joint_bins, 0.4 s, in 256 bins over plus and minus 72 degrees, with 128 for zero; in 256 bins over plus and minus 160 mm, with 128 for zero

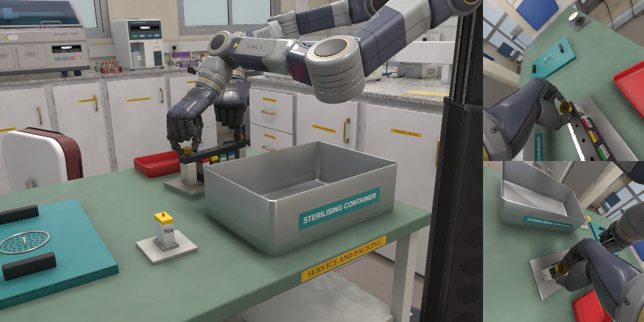R joints 15 78 -96 70 103 -49 -40, 503 66 100, 1 0 -100, 7 100 0, 10, tips 16 29 124, 15 64 125, 7 45 63, -10 43 56, -22 42 51. L joints 24 64 -77 73 24 -90 84, 615 180 100, 0 0 -100, -76 -66 0, 11, tips 14 -29 124, 15 -64 125, 7 -45 62, -10 -43 56, -22 -42 51. Torso joints 675. Base. Camera 464 1079 347, 3 -95 -30, -100 -2 -3

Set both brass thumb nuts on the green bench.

127 129 128 128 128 127 128 0 128 128 128 128 128 128 128 128 128 128 128 128 128 128 128 128 128 129 129 128 127 129 0 128 128 128 128 128 128 128 128 128 128 128 128 128 128 128 128 128 128 128
